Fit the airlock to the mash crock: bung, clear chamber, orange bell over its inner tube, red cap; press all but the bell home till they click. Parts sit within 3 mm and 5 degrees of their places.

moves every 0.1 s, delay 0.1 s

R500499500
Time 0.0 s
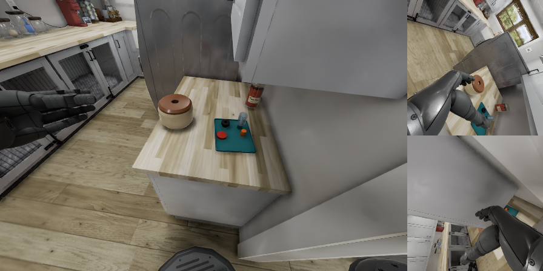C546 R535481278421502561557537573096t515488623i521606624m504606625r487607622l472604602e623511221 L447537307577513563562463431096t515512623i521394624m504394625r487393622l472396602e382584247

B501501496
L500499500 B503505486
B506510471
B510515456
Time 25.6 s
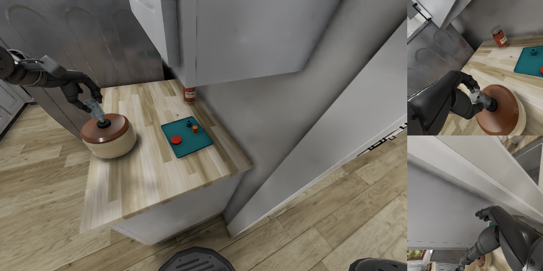C546 R535481278421502561557537573096t515488623i521606624m504606625r487607622l472604602e623511221 L414567344501599513492513401030t516476624i525432625m507431625r490457556l478458551e375544247

L500512499
L500513500
L500513500
L500514500
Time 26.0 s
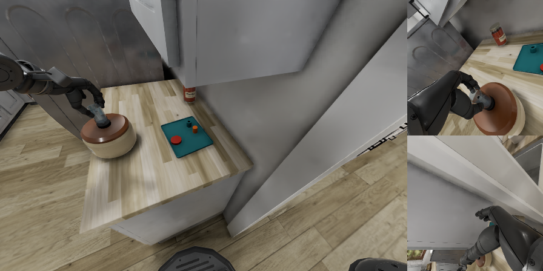C546 R535481278421502561557537573096t515488623i521606624m504606625r487607622l472604602e623511221 L414572344501599513491513401030t516476624i525432625m507431625r490457556l478458551e375546246

L500514499
L500516500
L500520500
L500522500t505456479i496523492
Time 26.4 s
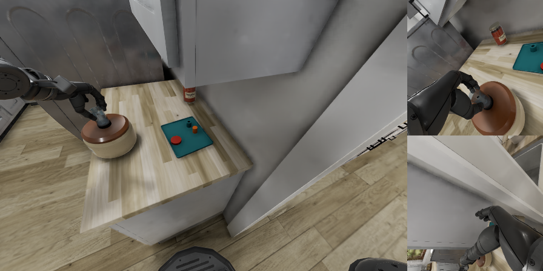C546 R535481278421502561557537573096t515488623i521606624m504606625r487607622l472604602e623511222 L414574344501599515492515401030t516476624i525431625m507431625r490457556l478458551e374548246

L500523501
L499523501
Le499502499
hold
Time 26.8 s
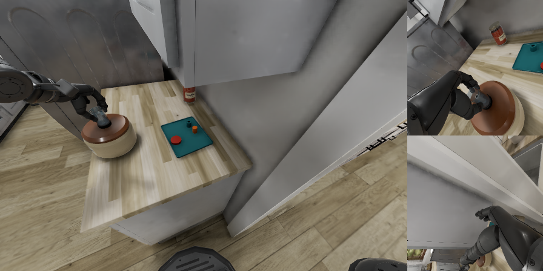C546 R535481278421502561557537573096t515488623i521606624m504606625r487607622l472604602e622511222 L414575344501599515492515401029t516475624i525431625m507430625r490457556l478458551e374548247

hold
hold
L499510501
L499503501
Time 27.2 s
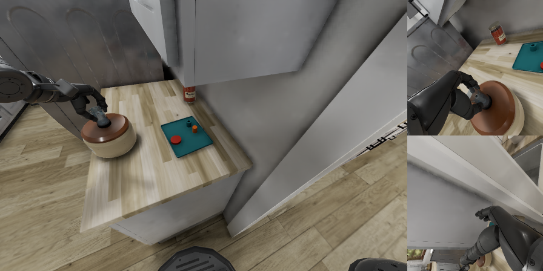C546 R535481278421502561557537573096t515488623i521606624m504606625r487607622l472604602e622511222 L414575344501599515492515401029t516475624i525431625m507430625r490457556l478458551e374547246

L500498501
L500495500
L500495500
L500495500
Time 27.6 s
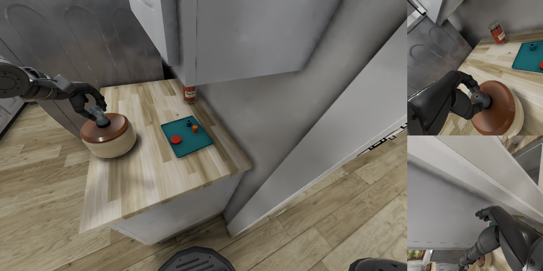C546 R535480278421502561557537573096t515488623i521606624m504606625r487607622l472604602e623511221 L415574343501599512492513401030t516476624i525431625m507430625r490457556l478458551e374546246

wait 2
L500497500t502476493i498512497m499512496
L500498500t500499500i500500501m500501500
Lt500501500i500499500m500499500
Lt500501500i500498500m500498500
Lt500500499i500498499m500498499
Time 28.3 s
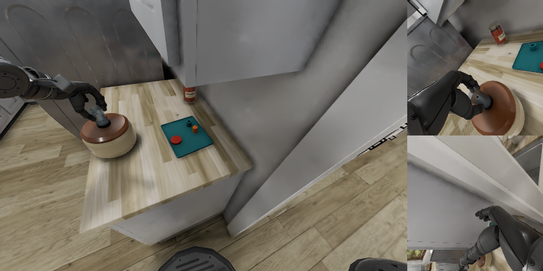C546 R535480278421502561557537573096t515488623i521606624m504606625r487607622l472604602e623511221 L414574344501599513492513401035t516479625i525429626m507429625r490457556l478458551e374546246

L500499499t500501499i500497499m500497499
L500494499t500508499i499492500m500492500r500502503l501501503
L500487500t499511500i499489500m500489500r500501503l500501503
L501478500t499508500i499493500m500493500r500502506l501502506
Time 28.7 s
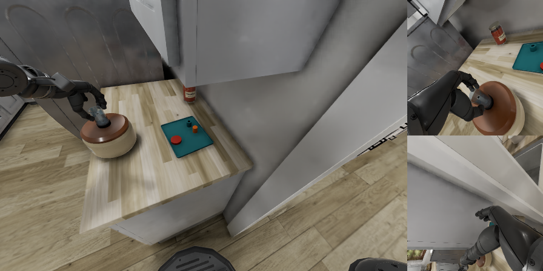C546 R535480278421502561557537573096t515488623i521606624m504606625r487607622l472604602e623511221 L414571343501599513492513401049t516486624i525421625m507421625r490458558l478459553e375545246

L503474500t500503500m499498500r500501504l500501503
L514480503501501500500t500499500l500500503
L527493507503502500500r500500502l500500502
L540509510507504500500r500500502e508503514
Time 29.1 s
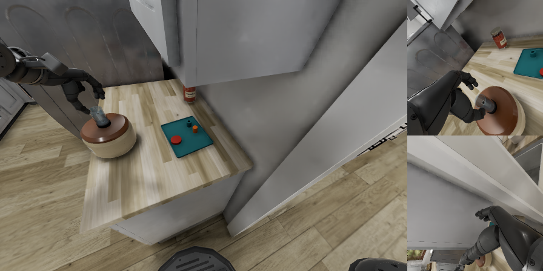C546 R535480278421502561557537573096t515488623i521606624m504606625r487607622l472604602e623511221 L419564345501599515490515402054t515488624i524419625m506419625r490459563l478460557e377543249

L546520511510505499500t500496500i500503500m500502500r500501504l501501502e507509513
L548527510511506498500t500494500i500505500m500504500r500501503l501501502e506515512
L547529510511506498500i500505500m500504500e508520515
L547529510510506498500i500504500m500504500e511520518
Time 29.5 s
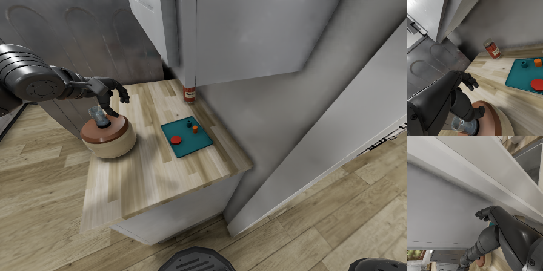C546 R535481278421502561557537573096t515488623i521606624m504606625r487607622l472604602e623511221 L437574349504596528484528405045t515483624i524423625m506422625r490460566l479461560e379548255

L547528511507507498500t500497500i499502500m500501500
L548528511504507499500t501486498i499506499m500506499r500500498l500499498
L548527512501507500500t500499500i500501500m500501500r500500499l501500500
L549525513497507501500t500491499i500505500m500506499r500500498l500500499
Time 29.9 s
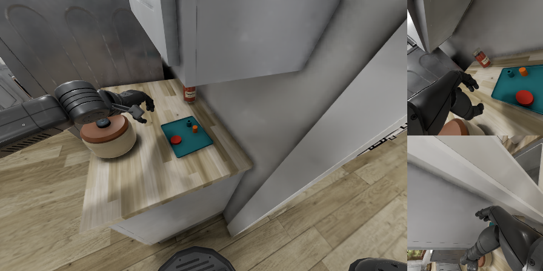C546 R535480278421502561557537573096t515488623i521606624m504606625r487607622l472604602e623511221 L456584354508594533476534409032t516474623i523428625m506427624r490460565l479461559e387555264

L550523514492507502500t499507501i500498501m500499501r500500501l500500501e537501534
L550520515488506504500e545494536
L551516516485506505500e553490537
L551512517484505506500e559491535
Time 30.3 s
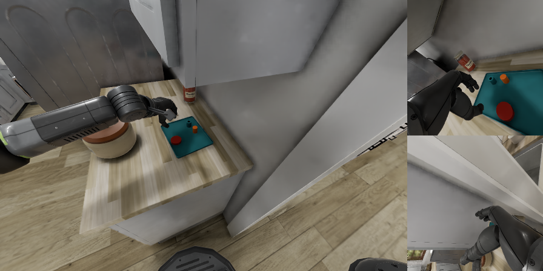C546 R535481278421502561557537573096t515488623i521606624m504606625r487607622l472604602e623511221 L475594359506598518467519408039t515480624i523426626m506426625r490460566l478461560e403554277

L549510516485505506500e562493531
L543507514489504504500e557496523
L535505511493503503500
L522506507497501501500
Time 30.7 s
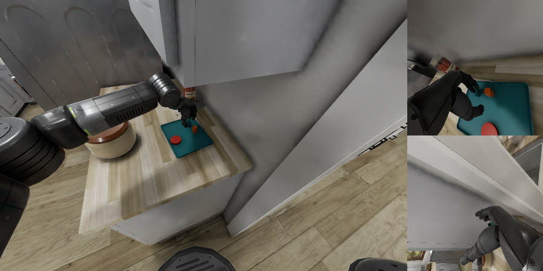C546 R535481278421502561557537573096t515488623i521606624m504606625r487607622l472604602e622511221 L492597364501600501461502408040t515481624i523426626m506426625r490460566l478461560e425552287

L512508504499501501500
L504505502500500500500
hold
hold
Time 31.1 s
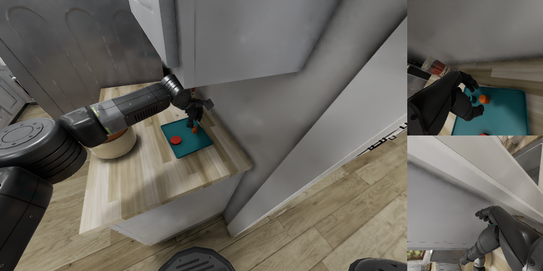C546 R535481278421502561557537573096t515488623i521606624m504606625r487607622l472604602e622511221 L496600366500600500460500408040t515481624i523426626m506426625r490460566l478461560e430554288

L499499499
hold
L499501499
L499505499
L500510499t500495500i500505500m500505500
L500513499
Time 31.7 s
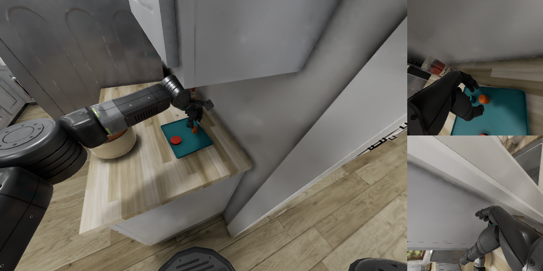C546 R535481278421502561557537573096t515488623i521606624m504606625r487607622l472604602e622511221 L496601366500600500460500408040t515481624i523426626m506426625r490460566l478461560e429555288

L500512499i500506500m500505500
L499510499t500496500i500506500m500505500
L499507499i500506500m500505500
Lt500497500i500506500m500505500
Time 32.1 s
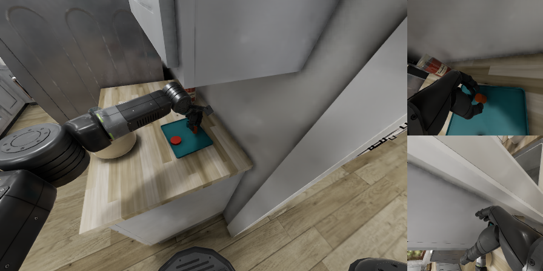C546 R535481278421502561557537573096t515488623i521606624m504606625r487607622l472604602e622511221 L496606366500600500460500408026t515475624i523434626m506433625r490460566l478461560e429558288

Lt500497500i500506500m500505500
Lt500496500i500506500m500505500
Lt500496500i500506500m500505500
Lt500501500i500501499m500505500
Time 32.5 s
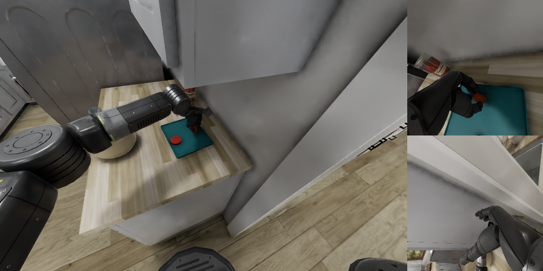C546 R535481278421502561557537573096t515488623i521606624m504606625r487607622l472604602e622511221 L496607366500600500460500408018t515473624i524440626m506439626r490460566l478461560e430558288

Lt501496499i500503499m500502499
Lt501489497i499505498m500503498r500499498l501500498
Lt501485496i499506498m500503497r500500497
L499498499t501489497m500503498r500500497l501500497
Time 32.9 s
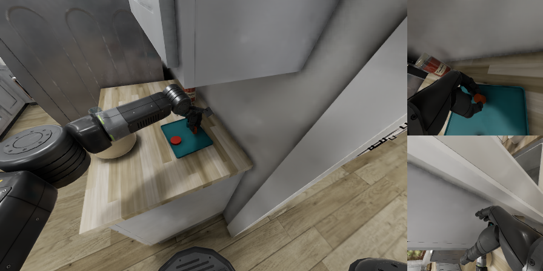C546 R535481278421502561557537573096t515488623i521606624m504606625r487607622l472604602e622511221 L496607366500600500460500408016t515472624i524442626m506440625r490459565l479461559e430558288

L499492499t501489498i499506498m500505498r500500497
L496485499i499507498r500500497l501500498
L486479497502498499500r500500497l500500498
L473477495505496498500e469489492
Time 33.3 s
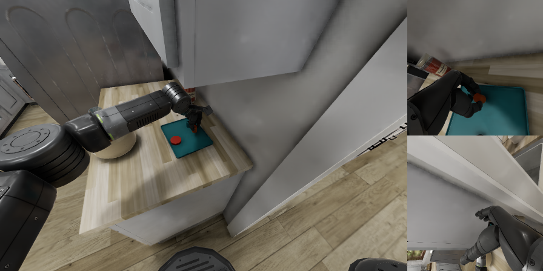C546 R535481278421502561557537573096t515488623i521606624m504606625r487607622l472604602e622511221 L495603366500600500460500408016t515472624i524442626m506440625r490460561l479461556e428556287

L459476492510494496500t502488497r500499497l500500498e451490485
L452475488513493495500e443493478
L448475485516492494500r500499497l500499498e440498471
L450473484517491494500l500499498e445500468
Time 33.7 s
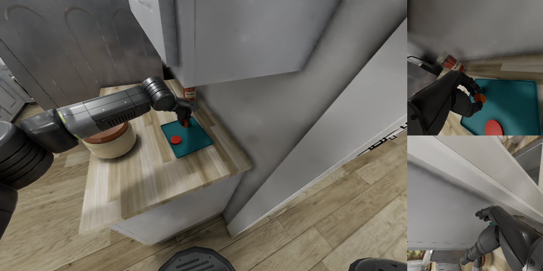C546 R535481278421502561557537573096t515488623i521606624m504606625r487607622l472604602e622511221 L480594363504599514468515406016t515472624i525442626m506440625r490459558l479460553e407553279

L450472483515490496500t502486496i498507498m500506498r500499498
L451471483511489497500t502485495i498508497l500499499
L450469483507489499500t502485496r500498499
L451468484502489500500m499507497l500499499e472486473
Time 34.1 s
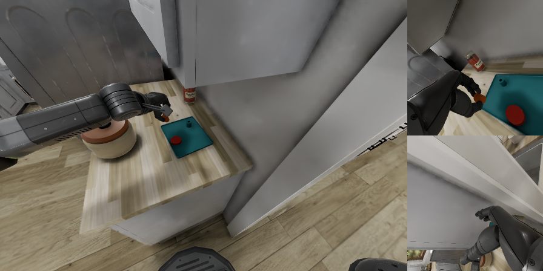C546 R535481278421502561557537573096t515488623i521606624m504606625r487607622l472604602e623511221 L461584358506594533483534408015t515471624i524442626m507440625r490458556l478459551e390553268

L451467485496489500500e479479477
L451467485492488500500e484475480
L453468486487489501500
L454469487484490501500
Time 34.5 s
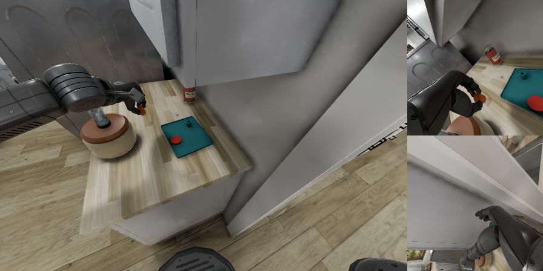C546 R535481278421502561557537573096t515488623i521606624m504606625r487607622l472604602e623511221 L442571352501596529497529404015t515471624i524442626m506441625r490457556l478458551e383544259

L454469488482491500500
L454472488483492499500
L457478489486494499500
L463486490490495499500
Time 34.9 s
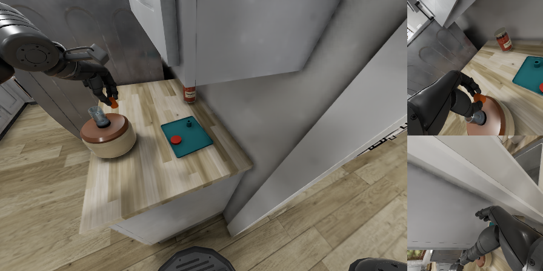C546 R535480278421502561557537573096t515488623i521606624m504606625r487607622l472604602e623511221 L424560347500600507508507401015t515471624i524442626m506441625r490457556l478458551e383537256

L474497493
L484503496498498500500
L492505498e497498495
Le499496497
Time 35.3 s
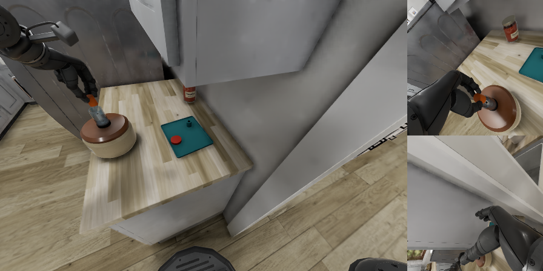C546 R535480278421502561557537573096t515488623i521606624m504606625r487607622l472604602e623511221 L415559344500600500512500401015t515471624i524442626m506441625r490457556l478458551e381537254

hold
hold
hold
hold
hold
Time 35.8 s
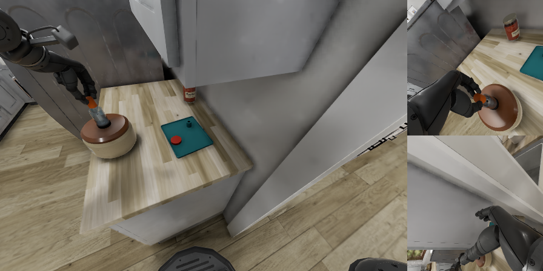C546 R535481278421502561557537573096t515488623i521606624m504606625r487607622l472604602e623511221 L414560344500600500512500401015t515471624i524442626m506441625r490457556l478458551e381536254

L501499500
hold
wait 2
L501501500498500501500
L501503499497500501500
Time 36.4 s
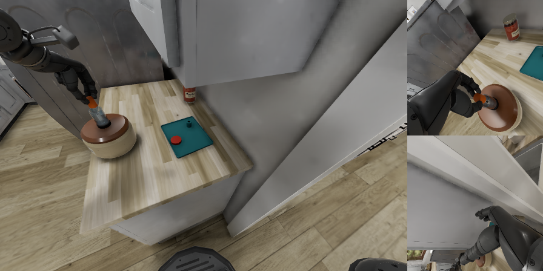C546 R535481278421502561557537573096t515488623i521606624m504606625r487607622l472604602e623511221 L415560345500600500512500401015t515471624i524442626m506441625r490457556l478458551e381536254

L501505499
L500506499499500501500
L499507500
L500507500
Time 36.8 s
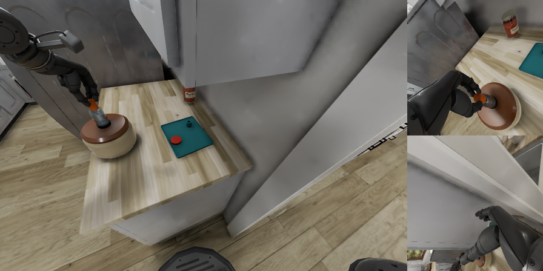C546 R535481278421502561557537573096t515488623i521606624m504606625r487607622l472604602e623511221 L415563344498600497512497401015t515471624i524442626m506441625r490457556l478458551e382537255

L500508500
L500508499
L500507499
L500506499
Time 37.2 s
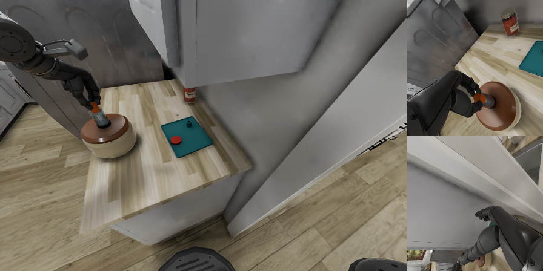C546 R535481278421502561557537573096t515488623i521606624m504606625r487607622l472604602e623511221 L415566344498600497512497401015t515471624i524442626m506441625r490457556l478458551e381538255

L500504500
L500503500
hold
hold
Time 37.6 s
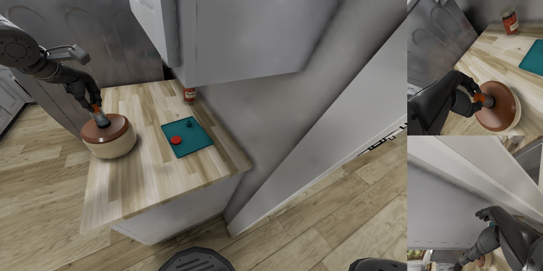C546 R535481278421502561557537573096t515488623i521606624m504606625r487607622l472604602e623511221 L415568344498600497512497401015t515471624i524442626m506441625r490457556l478458551e381539255

L500499499
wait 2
L500500499t501492498i499504499m500503499
Lt500501500i500501500m500501500
Li500499500m500499500
Lt500501500i500498500m500498500
Lt500501500i500497500m500497500
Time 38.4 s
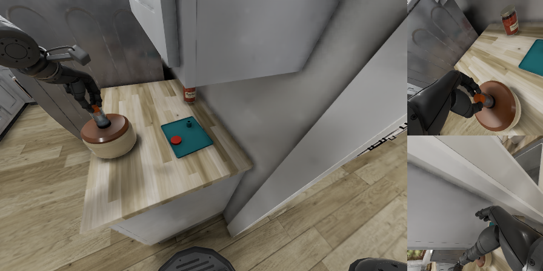C546 R535481278421502561557537573096t515488623i521606624m504606625r487607622l472604602e623511221 L415568344498600497512498401018t515474624i525441626m506440625r490457556l478458551e381539255

L500498500t500499500i500499500m500500499
L500493500t500504500i500493500m500494500r500501501l500500501
L503489500501499500500t500509500i500483500m500488500r500502504l500501504
L513494500503498500500t500514500i499481500m500483501l501503504
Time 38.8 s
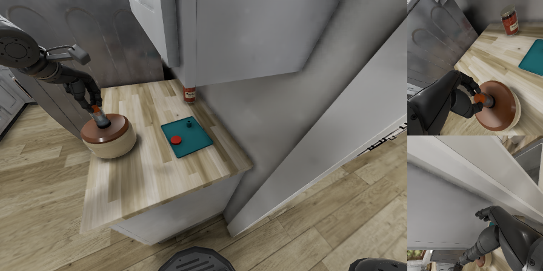C546 R535481278421502561557537573096t515488623i521606624m504606625r487607622l472604602e623511221 L415566344498600497512497401025t515476624i524437625m506435625r490458556l478458551e381538255

L525505500507498501500t500517500i499482500m500482500r500501506l501501504
L534516501512497502500i500488500m501487500r500501505
L537522501516496503500t500505500r500501504l500500502
L539524501518495503500l500500502
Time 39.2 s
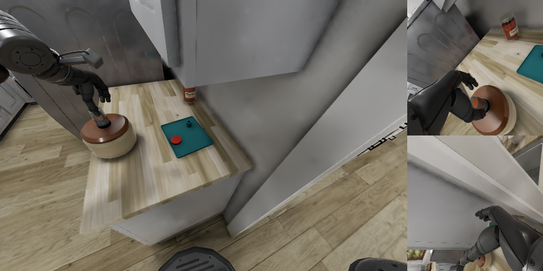C546 R535481278421502561557537573096t515488623i521606624m504606625r487607622l472604602e623511221 L424569345497600508516509402063t515493625i524415626m506415626r490460563l478460556e382541256

L541523501518495503500r500500502e508512513
L545523502515494502500l500500502e517509522
L549524504510493501500
L551524506504493500500
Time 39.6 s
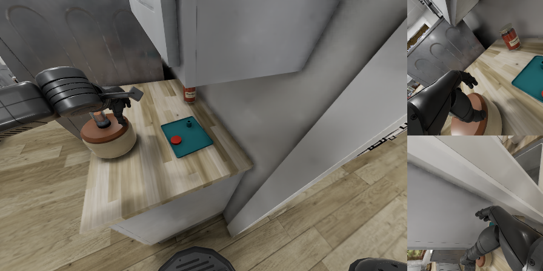C546 R535481278421502561557537573096t515488623i521606624m504606625r487607622l472604602e623511221 L440578347492595529522530407064t514493625i524414626m507414625r491460565l478460558e388545264

L551524506498492499500l501501501
L548524507492492497500
L545524506487493495500e544506531
L539524506484494493500e541506525
